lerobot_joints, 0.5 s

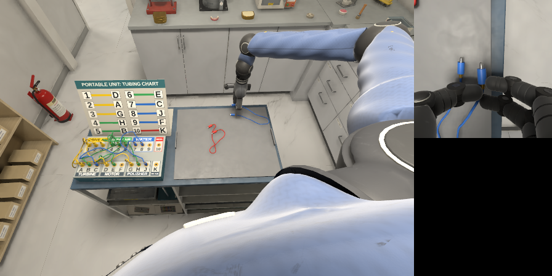R joints 65 58 -89 88 -69 -13 145, 715 -508 52, -1 -1 -100, 88 -47 0, 0, tips 0 -12 158, 15 12 160, -15 6 160. Torso joints 924. Base. Head -25 58. Camera 119 -39 904, 47 -22 -85, -43 -90 0
{"j1.pos": 65.2, "j2.pos": 58.3, "j3.pos": -89.3, "j4.pos": 87.6, "j5.pos": -69.2, "j6.pos": -12.5, "j7.pos": 145.4, "grip.pos": 0, "thumb_x.pos": 0.0, "thumb_y.pos": -12.0, "thumb_z.pos": 157.9, "index_x.pos": 15.2, "index_y.pos": 12.4, "index_z.pos": 159.6, "middle_x.pos": -15.2, "middle_y.pos": 6.0, "middle_z.pos": 159.9, "t1.pos": 924.0, "forward.pos": 0.0, "left.pos": 0.0, "turn_left.pos": 0.0, "pan.pos": -25.3, "tilt.pos": 58.3}

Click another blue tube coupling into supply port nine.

{"j1.pos": 70.7, "j2.pos": 62.1, "j3.pos": -87.0, "j4.pos": 94.6, "j5.pos": -75.5, "j6.pos": -9.0, "j7.pos": 142.9, "grip.pos": 0, "thumb_x.pos": 0.0, "thumb_y.pos": -9.8, "thumb_z.pos": 156.7, "index_x.pos": 15.2, "index_y.pos": 9.2, "index_z.pos": 158.5, "middle_x.pos": -15.2, "middle_y.pos": 3.9, "middle_z.pos": 158.8, "t1.pos": 923.5, "forward.pos": 0.0, "left.pos": 0.0, "turn_left.pos": 0.0, "pan.pos": -25.2, "tilt.pos": 58.2}
